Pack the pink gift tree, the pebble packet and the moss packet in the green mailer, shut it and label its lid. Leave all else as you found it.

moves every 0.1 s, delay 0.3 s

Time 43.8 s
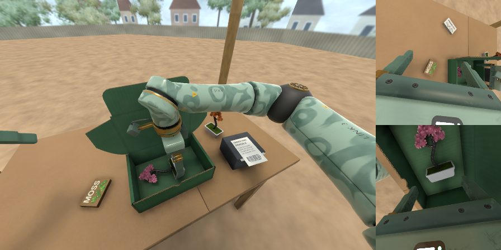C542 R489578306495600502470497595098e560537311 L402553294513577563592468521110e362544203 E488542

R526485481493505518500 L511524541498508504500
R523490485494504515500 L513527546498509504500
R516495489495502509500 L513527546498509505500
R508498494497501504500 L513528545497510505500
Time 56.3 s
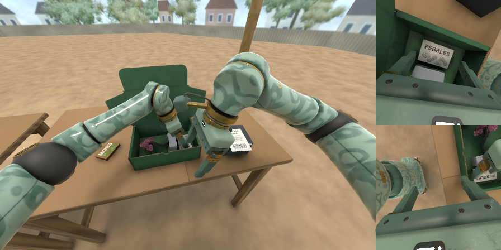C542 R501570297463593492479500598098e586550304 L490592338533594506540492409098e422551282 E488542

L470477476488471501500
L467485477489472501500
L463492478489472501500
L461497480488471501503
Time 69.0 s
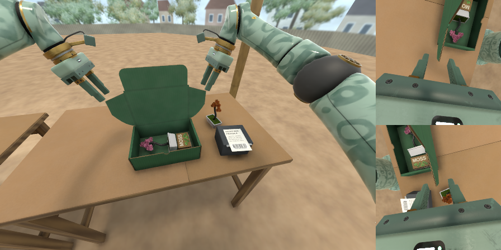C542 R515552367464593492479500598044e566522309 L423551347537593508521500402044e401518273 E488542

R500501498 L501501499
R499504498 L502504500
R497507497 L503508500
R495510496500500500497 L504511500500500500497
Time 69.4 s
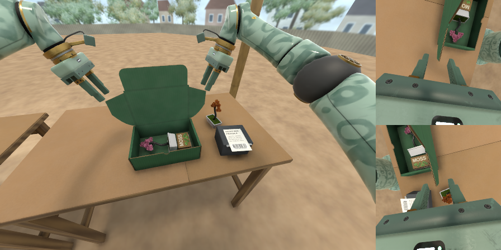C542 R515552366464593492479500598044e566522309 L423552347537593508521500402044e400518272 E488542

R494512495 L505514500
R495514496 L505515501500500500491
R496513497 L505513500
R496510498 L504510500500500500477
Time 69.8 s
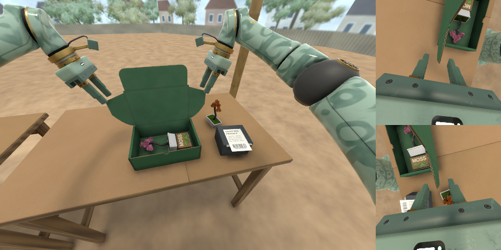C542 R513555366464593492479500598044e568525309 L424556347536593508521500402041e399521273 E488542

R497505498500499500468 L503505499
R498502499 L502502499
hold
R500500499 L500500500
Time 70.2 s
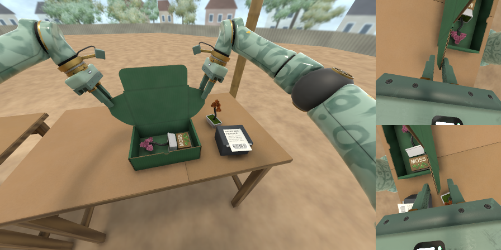C542 R511560365464593492479500598027e568528310 L426561348536593508521500402007e399523273 E488542

hold
hold
R501499498500503500497 L501499498500497500497
R501499496500507500500e509508500 L502499496500493501500
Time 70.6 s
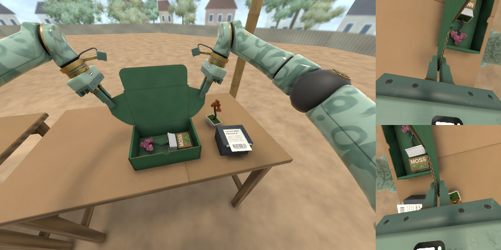C542 R511561365464593492479500598007e568528310 L426561348537593508521500402007e399524273 E488542

R500499492500514498500 L502499492500486502500
R500499489500521496500 L503499490499480504500
R499499486500526495500 L505499488498474505500
R498499485499529494500 L508499487497470505500e489503492
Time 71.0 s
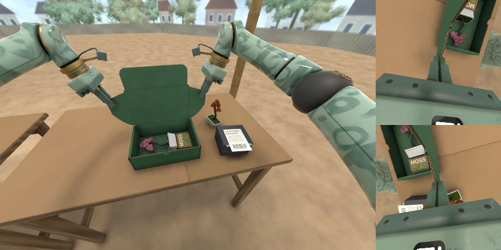C542 R511561364464593494486500599002e572531309 L426561347535593510528500404003e395524270 E488542

R496500484498530494500 L509499487496469505500
R494500484498531493500 L510499487495469506500
R493500484497531493500 L512500488494470506500
R492500484496530493500 L514500490494470505500
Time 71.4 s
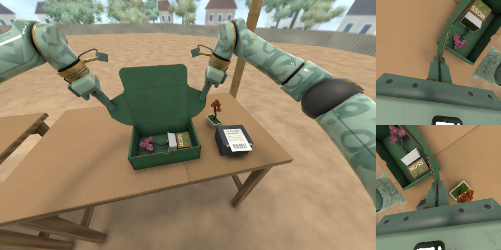C542 R511561359471595507524500597003e577533308 L428561342524595519562500422003e390525266 E488542

R491500484495530493500e484497503 L515500491494470504500
R489501484495530494500 L516501491494470504500
R487502485496530496500 L516502491494470503500
R487503485496530497500e485492502 L517503491495470501500
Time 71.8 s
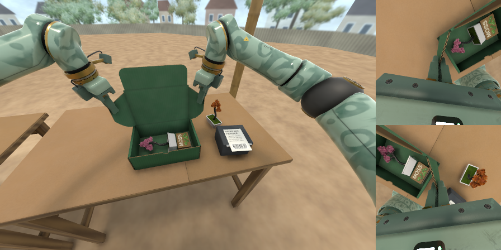C542 R509561352487598513568500573003e574531309 L434562338507598517592500461003e392523268 E488542

R487505484497529499500e490492501 L518505490497471500500
R488507482500527500500e494499501 L518507489500473499500
R491511481504520503500e504511500 L515511487505480499500
R495515480508514504500e512515499 L512515484509486500500
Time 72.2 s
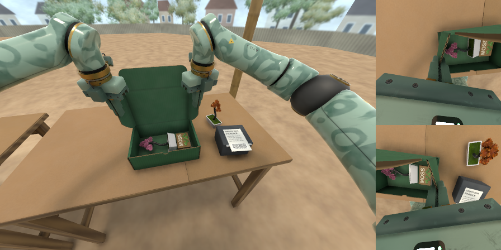C542 R504562347495599512591499542003e568529310 L439562335500599513600500499003e397522272 E488542

R499519480512507504500e520515497 L508519483513493501500
R501522481515501504500e522513496 L505521483515499503500
R503524483517498503500e523509495 L503524485517502505500
R503525486518497502500e520503495 L502524487518503505500
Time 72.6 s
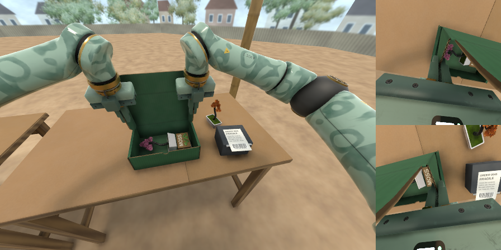C542 R502566340495597523599501515003e573534310 L445567329495597523596498526003e393528270 E488542

R503524488518497502500e516499495 L501524489518503505500e489511491
R502522490517497503500e512496497 L501522491517502505500e493502493
R502518493514498502500e506494498 L502517493513501505500e497498498
R501512495509499502500e502494499 L502511495509501503500e500497500
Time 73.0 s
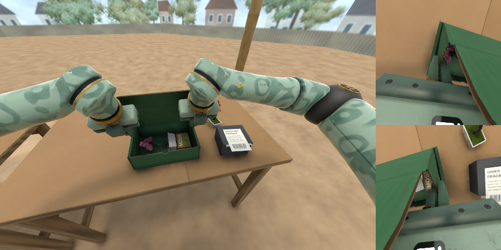C542 R503575334490588547598502517003e581536308 L446576323490587548597497524003e386535265 E488542

R500506496504499501500e501496500 L501505498
R500503497501499500500 L501501499501501501500
L501500500
hold
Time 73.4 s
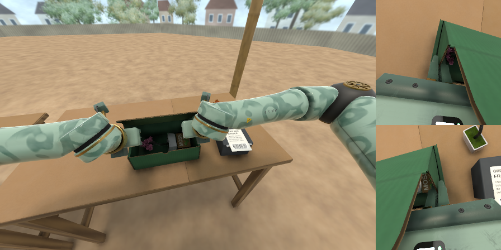C542 R504581332487577563598502519003e583533307 L446582320487577563597498523003e385534264 E488542

L501499500499500501519
hold
hold
L499500500
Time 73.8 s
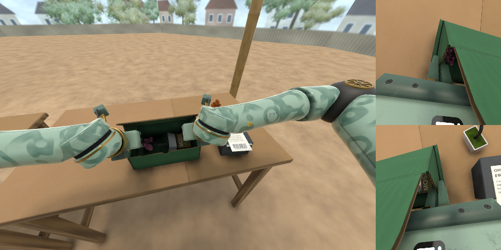C542 R504582332487576563598501519003e583533307 L446582320487576563597498523003e386534264 E488542

L499499499
L500495496e499491499
L502489491e501482499
L502483486501500498500e497475494
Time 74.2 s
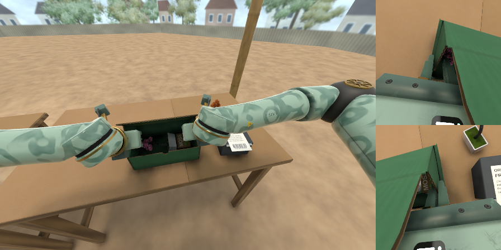C542 R504582331487576563598501519003e583533307 L446582320486577563597499523022e386533264 E488542

L502479481501500496500e494477490
L500478480500499490500e484490482
L498480483499498484500
L494484487498497478500
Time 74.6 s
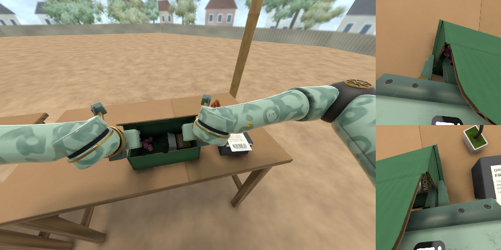C542 R504582331487576563598501519003e582533307 L447577316488576563597497522022e384525262 E488542

L491487489497497474500
L489489491494497472500
L489490493492498472500
L490490495490497472500
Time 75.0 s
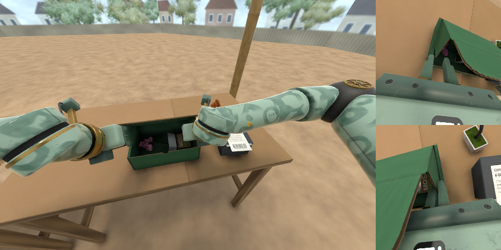C542 R504582331487576563598501520003e583533307 L445569309509578562591468526022e373530249 E488542

L490491496490497472503
L491491498490497472500
L493490499490496472504
L495489501490496472500
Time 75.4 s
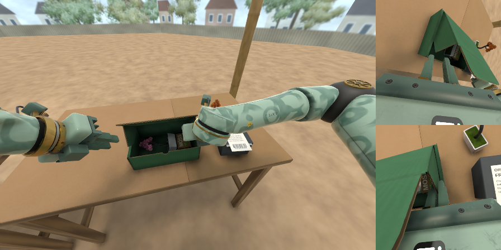C542 R504582331487576563598501520003e583533307 L441565307535577554574442535022e366538232 E488542

L497489502491496472504
L500489503492497472500
L503488503492498472505
L505487504492499471500
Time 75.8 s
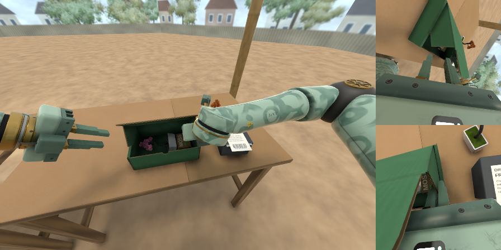C542 R504582331487576563598501520003e583533307 L438561307561564547543423547032e363542223 E488542

L507487504492500472505
L509487504491502474500
L509488503490504477500
L508491501492504483500
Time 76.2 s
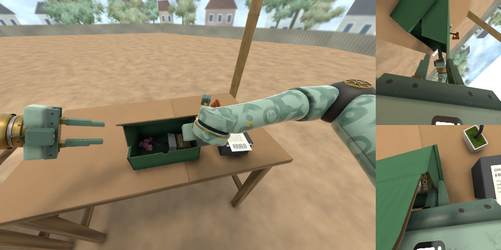C542 R504582331487576563598501520003e583533307 L439556309581539544509418557042e363547221 E488542

L506494500494503489500
L504497500497502494500
L502499500499501498503
hold
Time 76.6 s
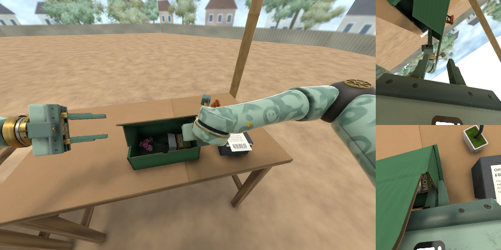C542 R504582331487576563598501520003e583533307 L442552311591519537489427567042e365552225 E488542

hold
hold
hold
L502500500
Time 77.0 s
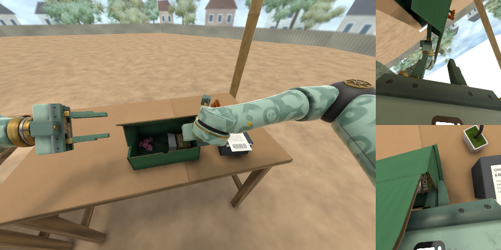C542 R504582331487576563598501520003e582533307 L443552311592517535487428568045e365553225 E488542

L505500501
L510501502
L513502504501500500497
L515503505
L515502505
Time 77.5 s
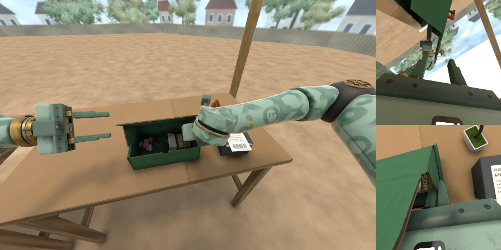C542 R504582331487576563598501520003e583533307 L446553312592517535487428568045e366553227 E488542

L514502504500500500490
R500500500500500500516 L511502503500500500467
L507501502
hold
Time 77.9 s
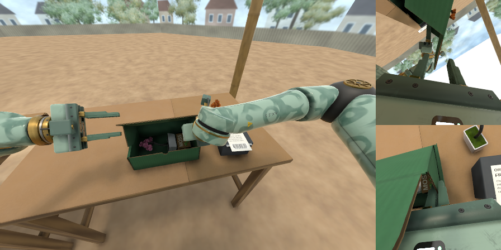C542 R504582331487576563598501520003e582533307 L452554314592517535487428568018e368555231 E488542

L502500500
hold
hold
hold
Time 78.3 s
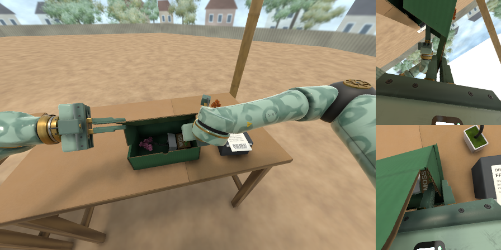C542 R504582331487576563598501519019e582533307 L453554315592517535487428568008e368555233 E488542

R501494495e501491499 L500499499500500500497
R503488490e502481498
R507481485e505471496 L500500499500500500497
R512477483e510471493 L500500499501500500500
R519475485499498499500e520479489 L501502498505501501500
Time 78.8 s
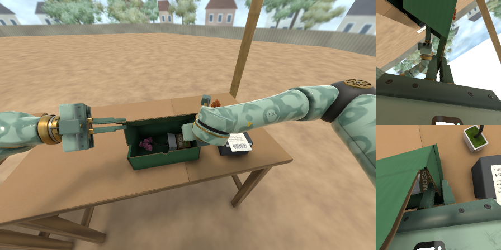C542 R504581330487576563598501520019e583530306 L453554315592517535487428568003e368556232 E488542

R524475489499496498500e527485485 L501503497510501502504
R522475494498491496500 L502506495518502503500
R515473497498486493500 L502508494524503504500
R502473499497479491500 L502509494528503504500
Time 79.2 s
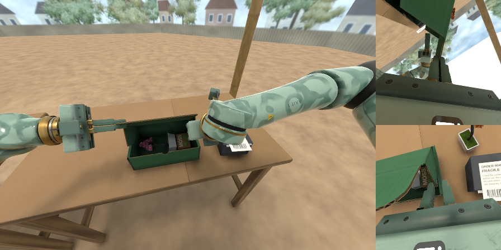C542 R510571324486577563598500522019e590520302 L453555314592515536487424564002e368557232 E488542

R491473500497474489500 L501509495531503504500
R482477500497471489500 L501510496532503504500
R476482499498471490500 L501510497532503504504
R471488498499471491500 L500511499532503504500
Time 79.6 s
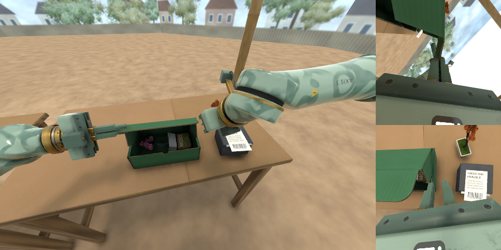C542 R514561323480581556589492544019e597515297 L453559312592508538494407535003e370564228 E488542

R469493497500471491512 L500511500532503505500
R466497497500471491500 L500511501532503505500
R465500497500470491512 L500510502532503506500
R464504497500470492500 L500510503532503506500
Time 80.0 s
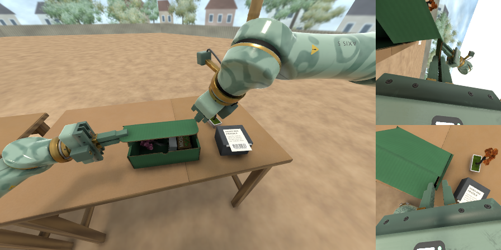C542 R504554323472586543561481577019e590511300 L453564312594499535502400492004e374574227 E488542

R464507498500470493511 L499509504530503506500
R466509500500471494500 L499507504525502506500
R471509501501474495507 L500505503519501505500
R477508501501479497500 L500503501512501503500
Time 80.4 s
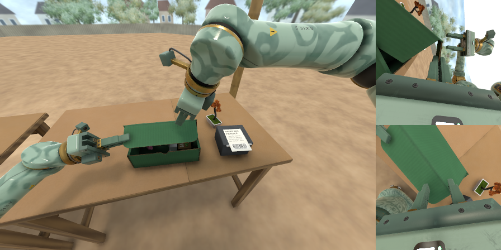C542 R489555322467590530520476595053e577511304 L453568313595493529509414450003e380582229 E488542

R485505501501486498500 L500501500506501502500
R493502501501493499500
hold
L500499499501500501500
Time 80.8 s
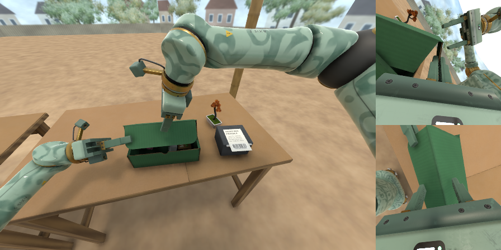C542 R477559322466592519486475596060e568512306 L453570314596492526512428432003e382584230 E488542

hold
R500500499 L500499499501500501490
R498503498500501500500
R496506497499502500500
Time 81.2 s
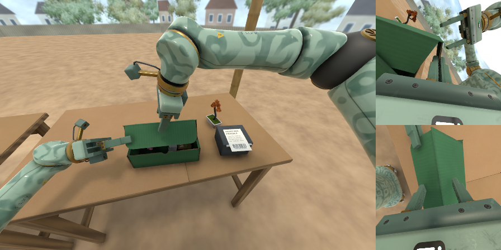C542 R476559323466592518482475595060e567513307 L453570314596492526513429431003e382583230 E488542

R494510497499503500500
R493513498499504500500
R493514498499504500500
R494513498
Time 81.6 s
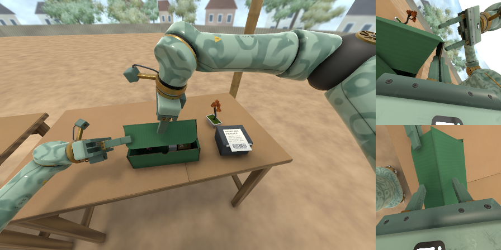C542 R475562322466592518484476596060e565514307 L453570314596492526513429431002e382583230 E488542

R496510499500501500500
R497506500 L500500499501500501513
hold
hold
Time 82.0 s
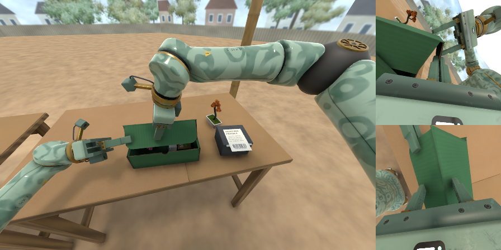C542 R472567322467592518488476596061e563516308 L453570314596492526513429431002e382584230 E488542

hold
L499500500
L494500498
L486500496
L476500494499500501500
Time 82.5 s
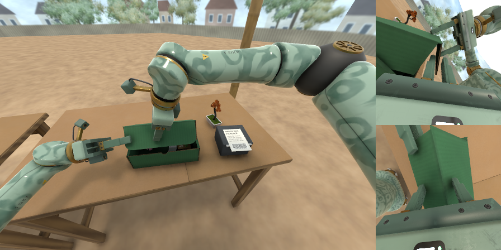C542 R472568322467593518488477597061e562517308 L453571314596493526513429431015e382583231 E488542

L469500495498500502500
L466500503494500506500
L469499514490500510500
L479497530485499515500
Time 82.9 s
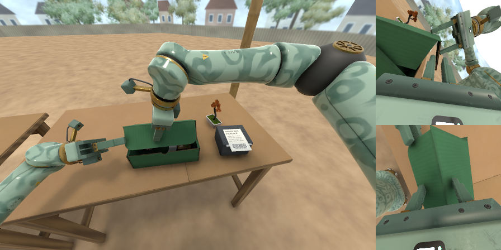C542 R472568321467593518488477597061e562517308 L446571312596494526514429431015e378580227 E488542

L491497541482498519500
L501498549481497521500
L509501551481496521503
L517504551482495521500
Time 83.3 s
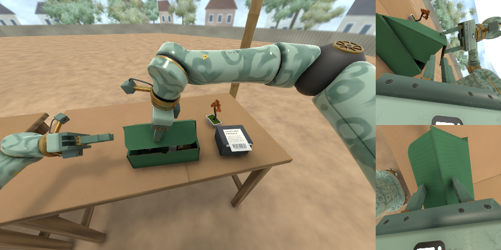C542 R472568322467593518488477597061e562517308 L434570321596514526527422444015e375569238 E488542

L522507549482493521506
L525512545482492521500
L528516541482491522505
L528521534484491521500
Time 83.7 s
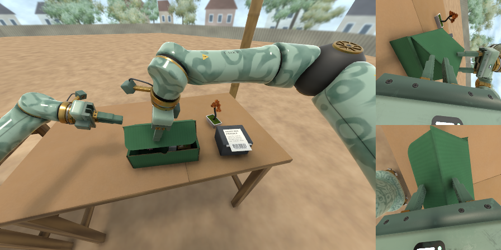C542 R471568321467593518488477597061e562517308 L439571344584550522555421471021e386555261 E488542

L526523528486491520504
L519520519489492516500
L513514512493494512500
L507508505497497506500
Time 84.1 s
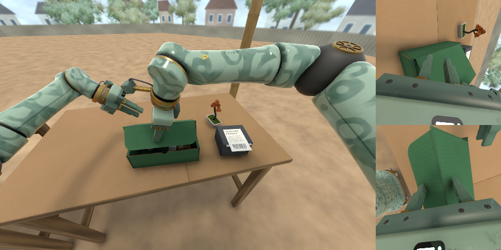C542 R471568321467593518488477597061e562517308 L449578357566573516575434494030e407543278 E488542

L503504501499499502500
L501501500
hold
hold
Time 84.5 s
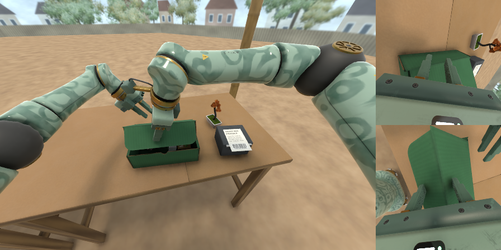C542 R472568321467593518488477597061e562517308 L453583361554583513583445505030e417540282 E488542

hold
hold
L500504500
L500510500
L500517500
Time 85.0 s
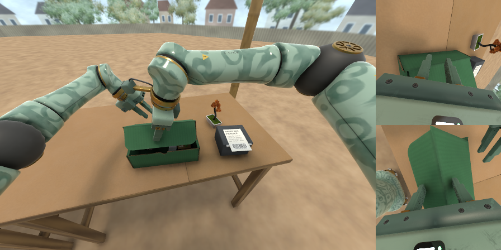C542 R471568321467593518488477597061e562517308 L453583362554583513583445505030e417540282 E488542

L500522499
R501501501 L500523498
R500502502501500500500 L500520496500499500500
R500504505503500500500 L501514495
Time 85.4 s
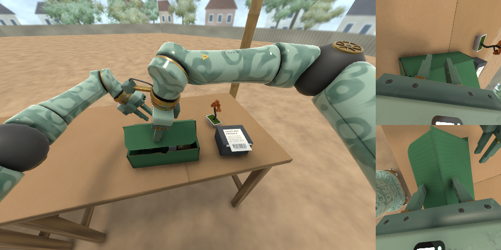C542 R471568321467593518488477597061e562517308 L453590362554583513583445505030e418543282 E488542

R500507508 L501509494
R499510511502500500500 L500504495
R499512513 L500502497
R498513512500500500500 L500502498
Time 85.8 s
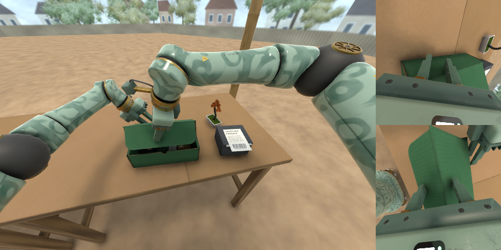C542 R472569323467592520488475596061e562518309 L453596360554583514583445506030e414548281 E488542

R499513509499500500500
R499514505501500500500
R500513501504500501500
R500513496507500501497
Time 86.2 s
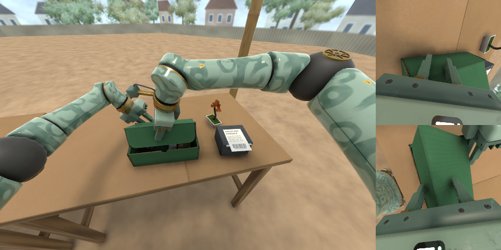C542 R471575328467592519488476596061e561521309 L453597359554583514583445506031e413548280 E488542

R501512492508500501508
R501510489
R502507488
R501504490496500499500
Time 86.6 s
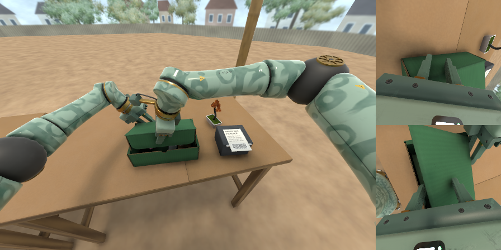C542 R471579326465590527489468594061e562523310 L453597359554583514583445506030e413549280 E488542

R501502491494500499522
R501501493494500499500
R501500496496500500500
R500500497498500500500
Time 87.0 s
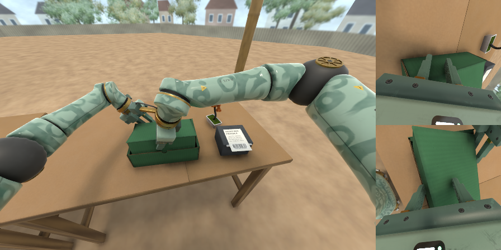C542 R471581322466591524489471595084e562524310 L453597359554583514583445506030e413549280 E488542

hold
R500499499
hold
hold
R500502498497500500500
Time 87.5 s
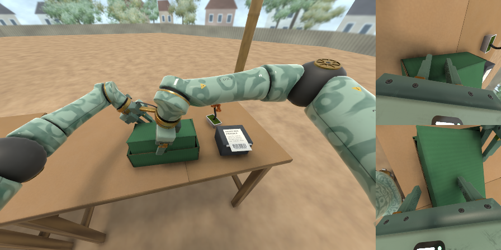C542 R472581321466592521489474596084e562524310 L453597359554583514583445506030e413549280 E488542

R500504496494499499500
R501506495492499499500
R501507495492499499500 L500500499
R501507496493499499500
R500506496494500499500
